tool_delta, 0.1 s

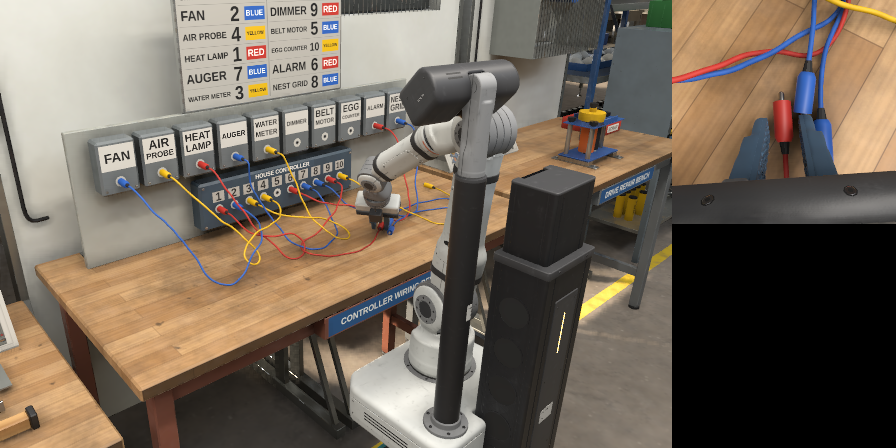R 125 644 1469, 13 83 54, 97 0 -24, 25. Base. Camera 661, 0 40 92, 100 -1 0

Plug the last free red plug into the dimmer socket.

R507500505500500500500 B500500500
